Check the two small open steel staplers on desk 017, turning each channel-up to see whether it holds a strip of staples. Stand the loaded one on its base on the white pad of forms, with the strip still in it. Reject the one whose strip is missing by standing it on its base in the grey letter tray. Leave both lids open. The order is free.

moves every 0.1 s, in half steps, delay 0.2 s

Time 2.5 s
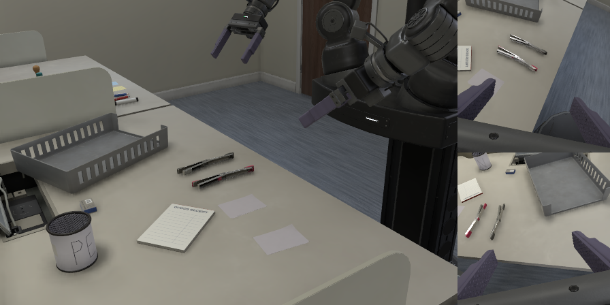C525 R497578588449566444425498566110e592479601 L544581465448564556569493572110e632486470

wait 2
R496504498500502498500
R490514492498504494500
R486522484498504490500e479502526
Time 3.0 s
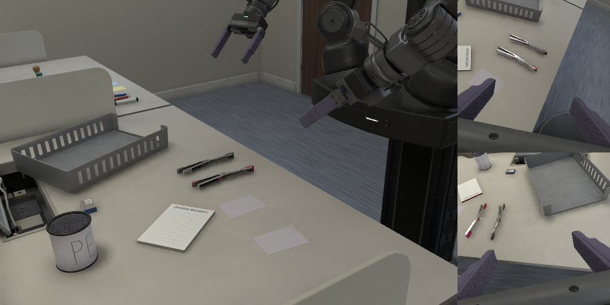C525 R497578588449566444425498566110e592479600 L544581465448564556569493572110e632486470

R481530476498506486500e473504533 L502498502
R477538467498508484500e461504535 L502498502
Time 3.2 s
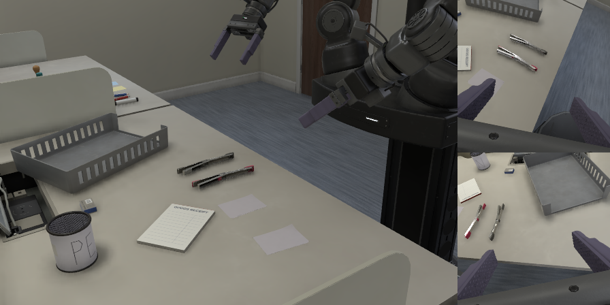C525 R496579587450567445426500567110e590479601 L544581465448564556569493572110e632486470

R473546459500510482500e449506535
R471552449502512482500e439508531
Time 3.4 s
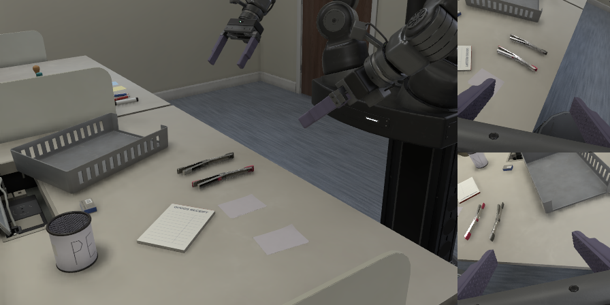C525 R494583584452569445427504568110e587479605 L544581465448564556569493572110e632486470

R473556439504514482500e431510524
R478558429506514482500e422512516
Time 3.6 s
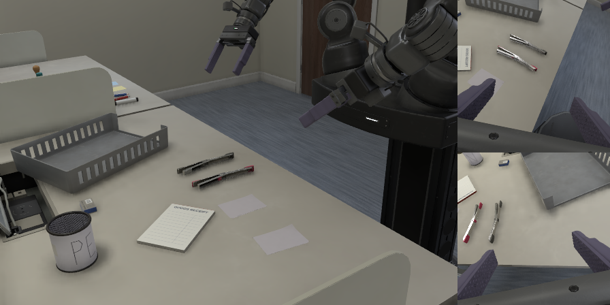C525 R491588580456572447430509571110e581480609 L544581465448564556569493572110e632486470

R480558420506514482500e414514502
R484558410508516486500
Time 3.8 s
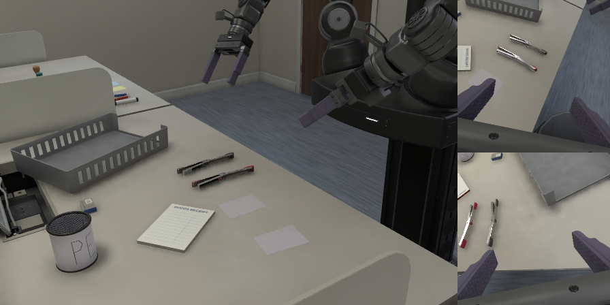C525 R488594573458576450435513575110e574481612 L544581465448565556569493572110e632486470

R492554404512516492500
R500546400512516496500e419518452
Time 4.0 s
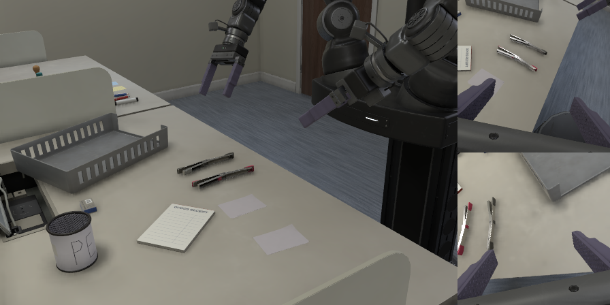C525 R485601564462580454440516578110e564482613 L544581465448565556569493572110e632486470

R506538398510516500500e427516434
R514532398510514506500e440516421
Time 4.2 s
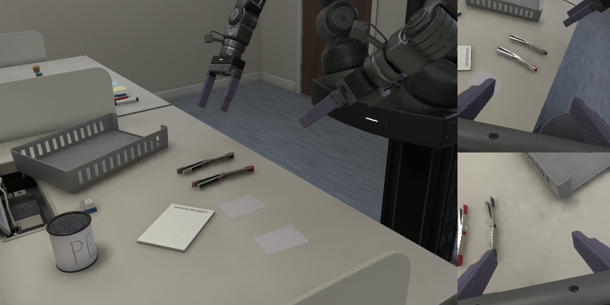C525 R484608553462583460445515582110e554485610 L544581465448565556569493572110e632486470

R520526400508512512500e452518413
R526518405506512516500e466518407
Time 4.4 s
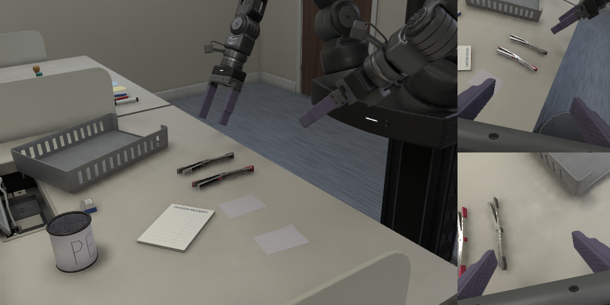C525 R484613542461585466450511586110e545486602 L544581465448565556569493572110e632486470

R532510411502510518500e480516408
R534504419498506520500e492516410
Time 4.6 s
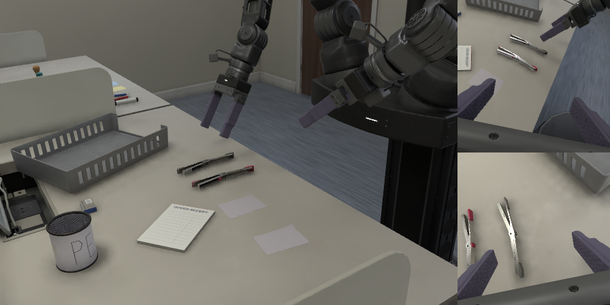C525 R486616531456585471454506589110e540489593 L544581465448565556569493572110e632486470

R536500429496504520500e502516418
R535498439496504518500e510514426
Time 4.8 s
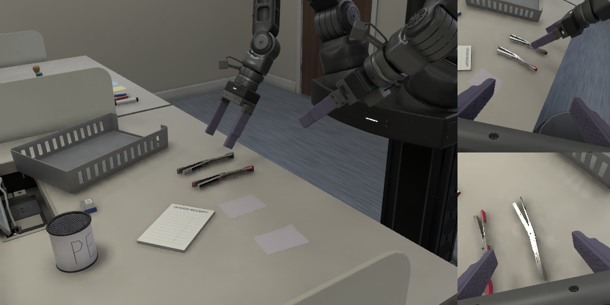C525 R490618521449582474458502591110e537490582 L544581465448565556569493572110e632486470

R531496449496502516500e513512438
R527494461494502512500e513510452
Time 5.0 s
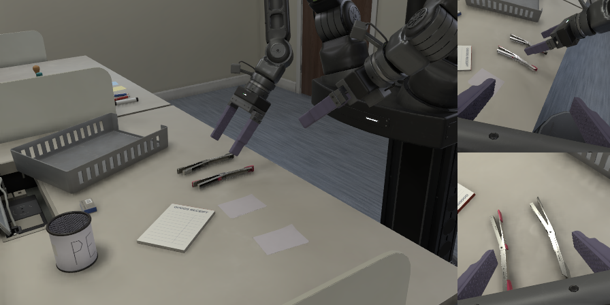C525 R493618512442577474459500591110e537492573 L544581465448565556569493572110e632486470

R521494474494500508500e511506466
R512496486496500506500e506504478
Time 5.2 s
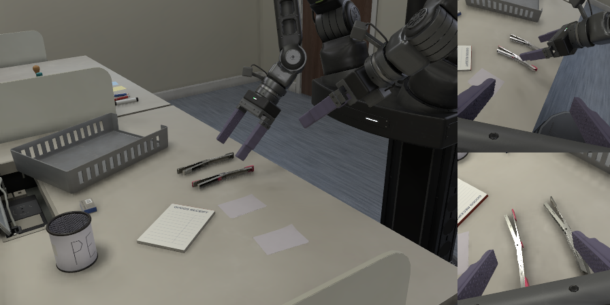C525 R497618506437573473460499592110e539494566 L544581465448564556569493572110e632486470

R506500496
hold
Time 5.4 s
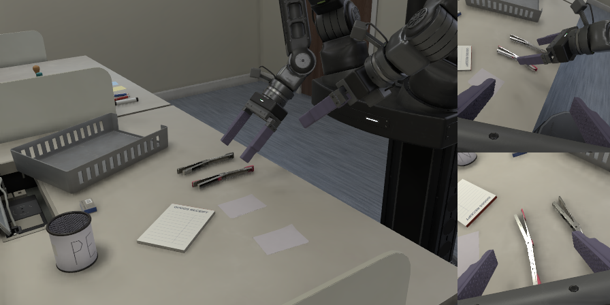C525 R499617503435571472460500592110e540494562 L544581465448564556569493572110e632486470

R500498502
hold
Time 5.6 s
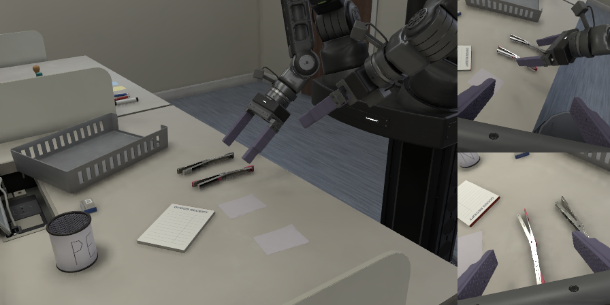C525 R500617502434569472461500592110e540495560 L544581465448564556569493572110e632486470

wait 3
R502498504
hold
hold
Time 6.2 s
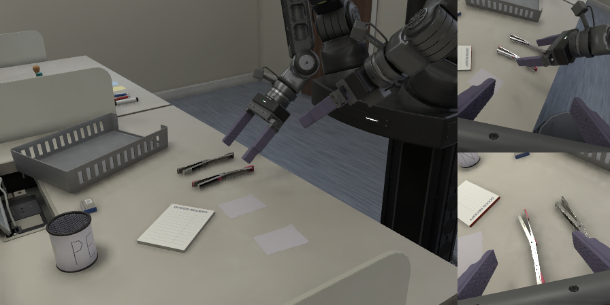C525 R500617502434570471461500592110e540495560 L544581465448564556569493572110e632486470

R502514500500500500460
R504530496500500500460
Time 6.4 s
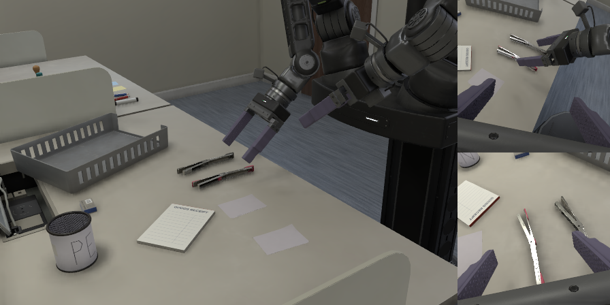C525 R500617502434570472461500592110e540494561 L544581465448564556569493572110e632486470

R504538496500502500460
R504538496
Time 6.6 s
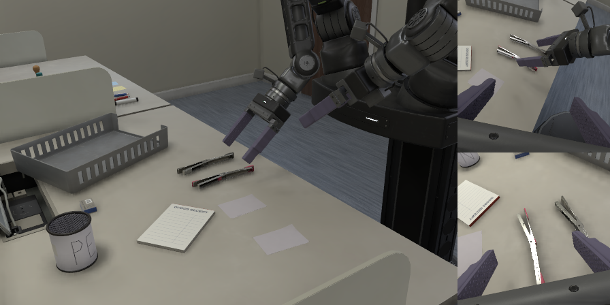C525 R500618502434570472461500592110e540495559 L544581465448564556569493572110e632486470

R502532498500500502460
R504526500500500500460
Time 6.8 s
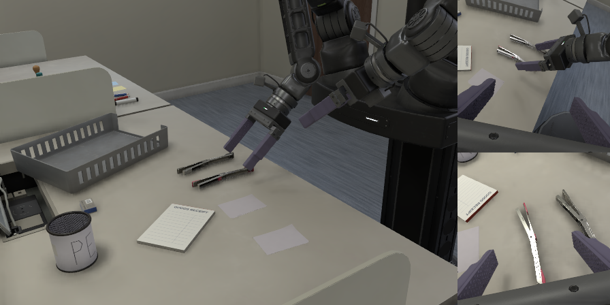C525 R500623501434570472461500592105e538499556 L544581465448564556569493572110e632486470

R502522500500500500460
R500518500500500500460
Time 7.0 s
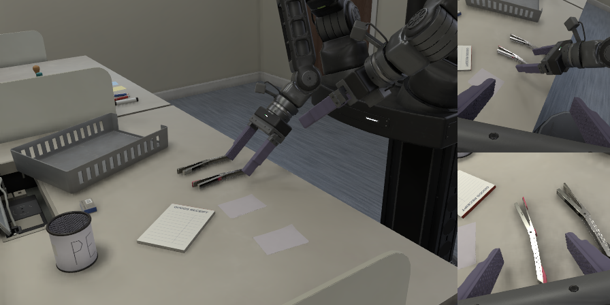C525 R501626501433569472461500592087e537502552 L544581465448564556569493572110e632486470

R500510502500500500460
R502502502500500500460
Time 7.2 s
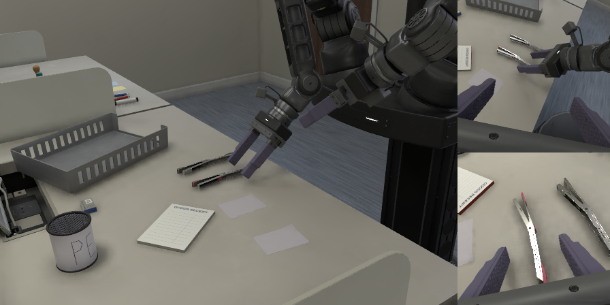C525 R501629501433569472462500592069e536504551 L544581465448564556569493572110e632486470

hold
R502498502500500500460
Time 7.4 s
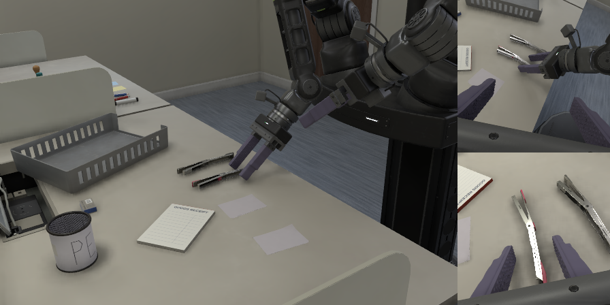C525 R501630501433569473462500592051e536505550 L544581465448564556569493572110e632486470

R500498502500500500467
hold
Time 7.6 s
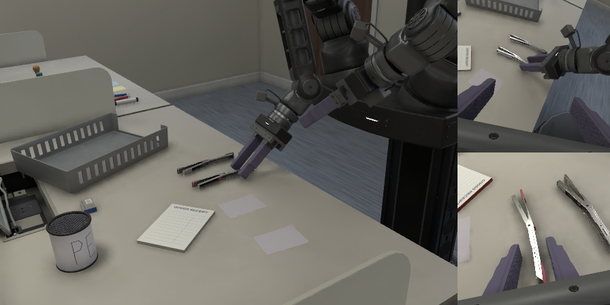C525 R501631501433569473462500592033e536505550 L544581465448564556569493572110e632486470

hold
R502500502
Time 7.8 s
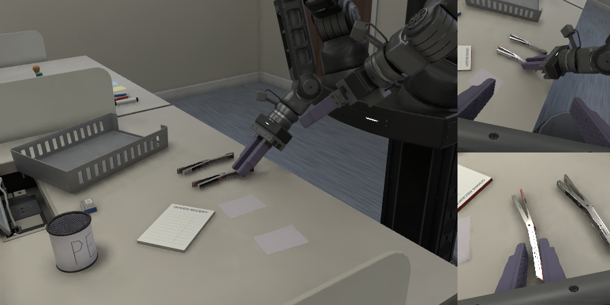C525 R501630501433570473462499592015e536505550 L544581465448564556569493572110e632486470

hold
hold
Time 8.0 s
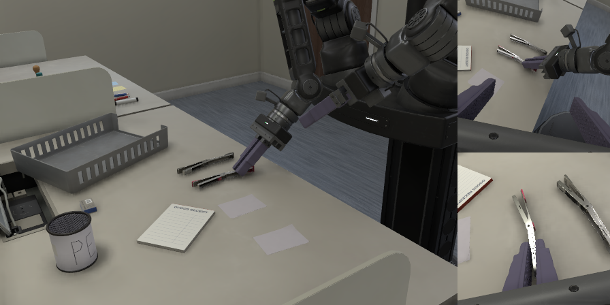C525 R501630501433570473462499592008e536505550 L544581465448564556569493572110e632486470

hold
R496472504498500500500
R486446508494500498500
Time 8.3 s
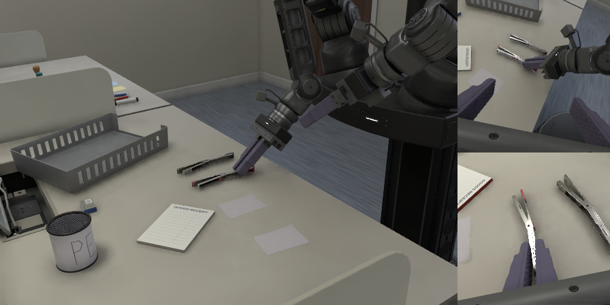C525 R501630501433569473462499592008e536505550 L544581465448564556569493572110e632486470

R462432513490502496500
R436432517486506494500
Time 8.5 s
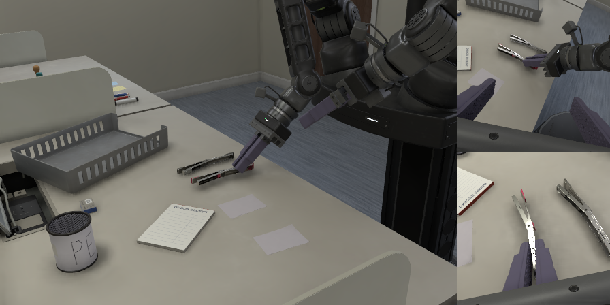C525 R500626501434569472462501592008e536503551 L544581465448564556569493572110e632486470

R420442520480508492500
R413452522474510489500
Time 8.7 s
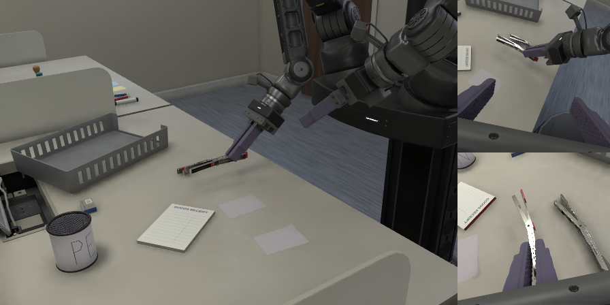C525 R495619502435570470463505593008e537498559 L544581465448564556569493572110e632486470

R413462522470512487500
R416468520468512487500e474506571
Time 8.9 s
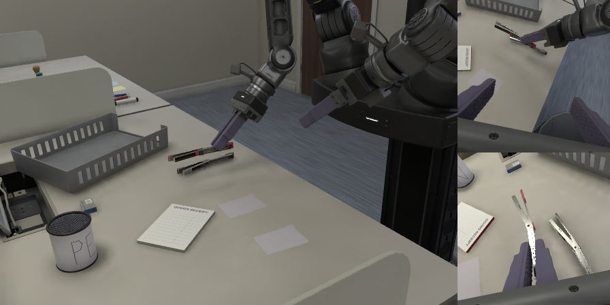C525 R485613505436569466467515593008e536494569 L544581465448564556569493572110e632486470

R420474518468512487500e466518573
R424478518468512485500e462526573
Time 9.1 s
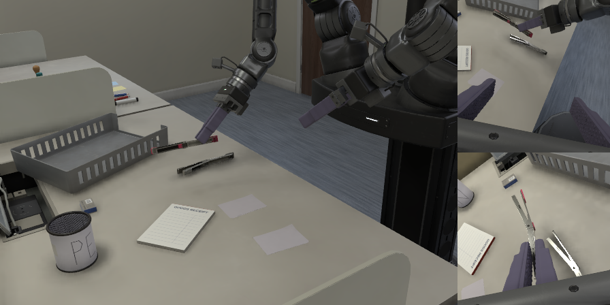C525 R476610507438569461472527592007e534493577 L544581465448564556569493572110e632486470

R426480516468512485500e462532571
R428484516468512487500e462542571
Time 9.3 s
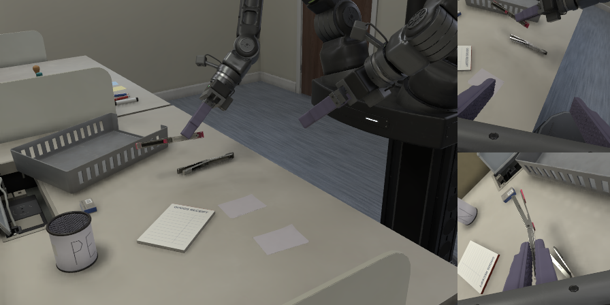C525 R467607509440567456478539590007e531495585 L544581465448564556569493572110e632486470

R430488516468512487500e460552573
R430488516468512487500e460560575
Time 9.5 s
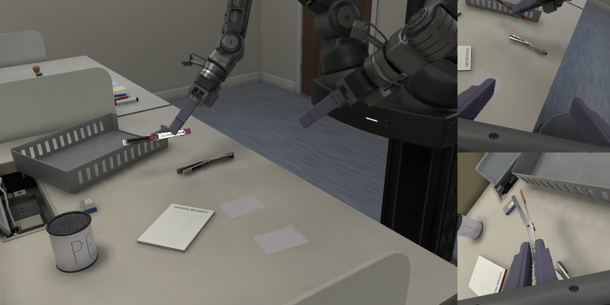C525 R458605510442565451485550585007e527498593 L544581465448564556569493572110e632486470

R428490516468512487500e462568573
R428494516468512487500e467578567
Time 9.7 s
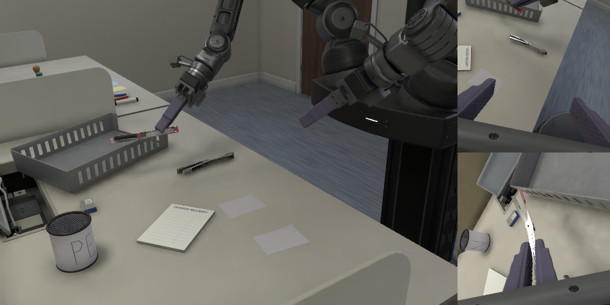C525 R451604512442562447492561579007e523503600 L544581465448564556569493572110e632486470

R428496518468514487500e471584561
R426498518468514487500e473588553
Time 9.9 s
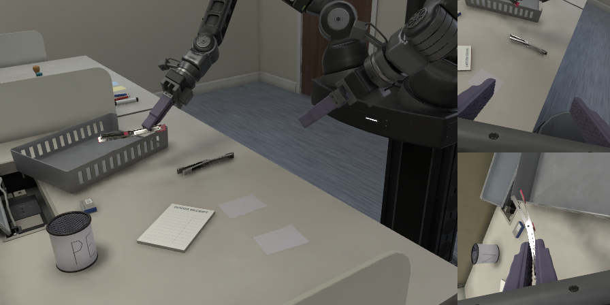C525 R442603514443559442499570572007e519510608 L544581465448564556569493572110e632486470

R422502520468512487500e475590541
R420508520470512487500e477586526
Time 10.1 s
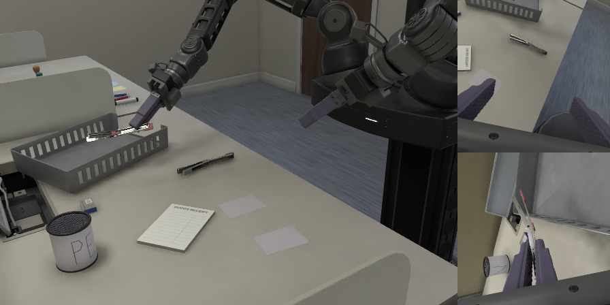C525 R434603516443555439507578563007e516519615 L544581465448564556569493572110e632486470

R424512518474512489500e480576510
R436514515478510492500
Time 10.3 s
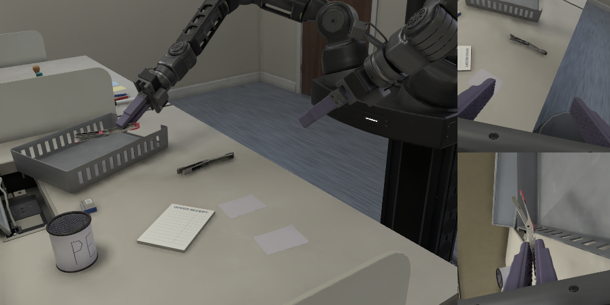C525 R425604518443550435514584553007e513528619 L544581465448565556569493572110e632486470

R464508507
R492502502496502498500
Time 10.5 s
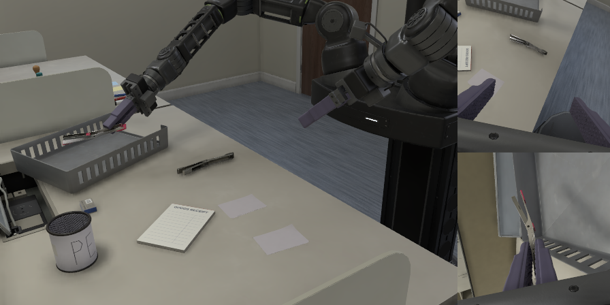C525 R416605520442546433519588544007e511536620 L544581465448565556569493572110e632486470

R504498498
hold
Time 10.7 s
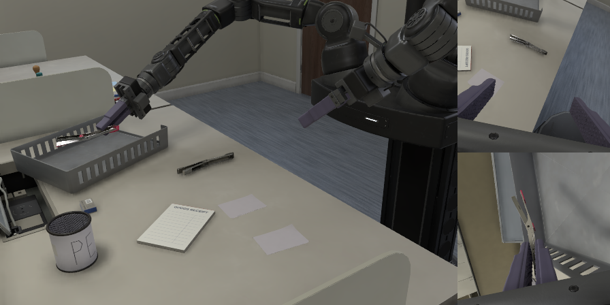C525 R413606521442545432521589541007e510540620 L544581465448565556569493572110e632486470

hold
hold
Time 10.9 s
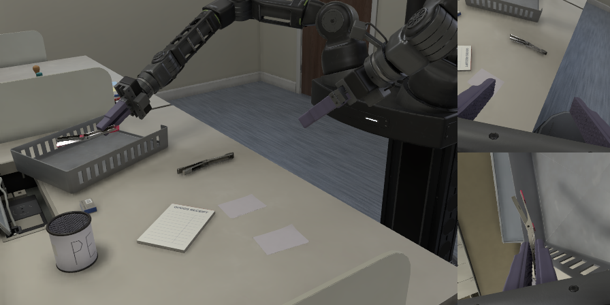C525 R413606521442545432522589540007e510541620 L544581465448565556569493572110e632486470

hold
R504496498
hold
R502498498
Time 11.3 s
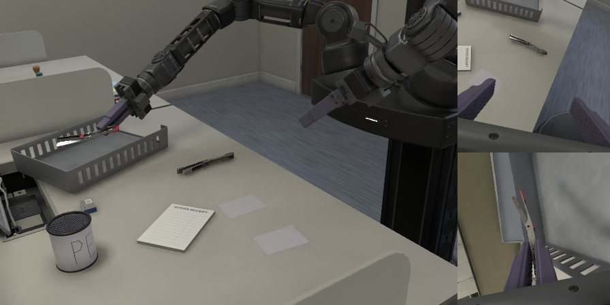C525 R413606521442545432522589540007e510540619 L544581465448565556569493572110e632486470

hold
hold
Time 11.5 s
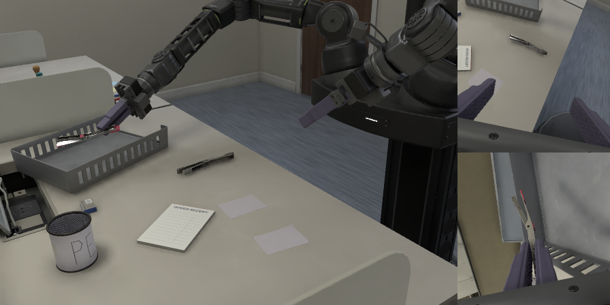C525 R413606521442545432522589540007e510540619 L544581465448565556569493572110e632486470

R474512509494502498500
R448528517488504496500
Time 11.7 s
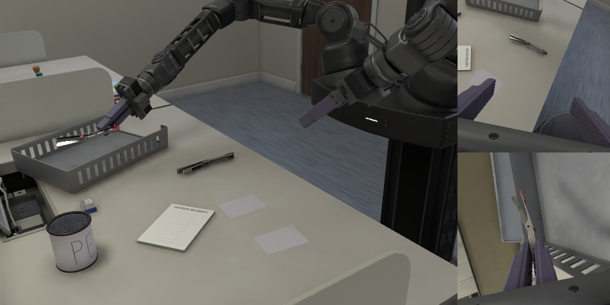C525 R413606520442545432522589540007e510540619 L544581465448565556569493572110e632486470

R442550517486506496500e481558468
R452564513488506498500e483560462
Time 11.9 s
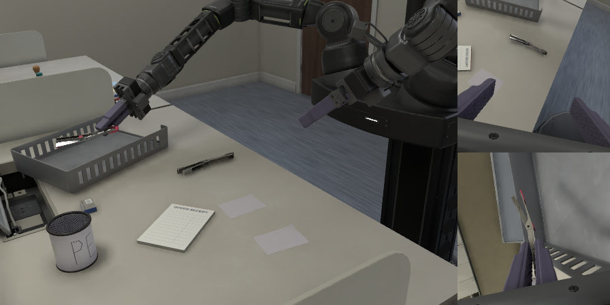C525 R411608521442544432523589539007e509542618 L544581465448564556569493572110e632486470

R472556509494504500500e489554476
R492540508498502500500e498542494 Le498500496
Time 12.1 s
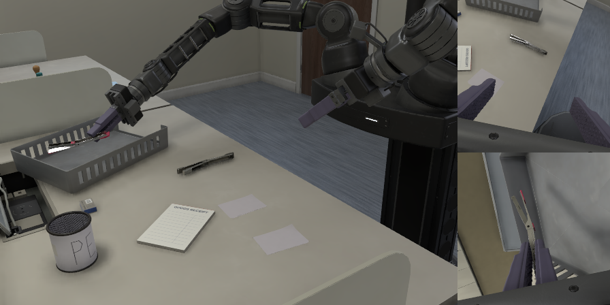C525 R404613523442542430525591533007e507548615 L544581465448565556569493572110e632486470

R504526508e502528504
R506520508e502520504
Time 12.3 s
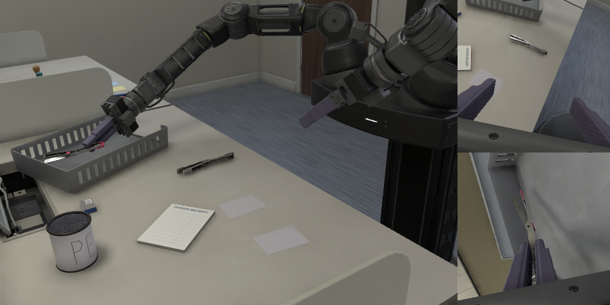C525 R401620524441540430526592530007e505554612 L544581465448565556569493572110e633486470

R506520508e502514502
R506518506500500500512e502514502
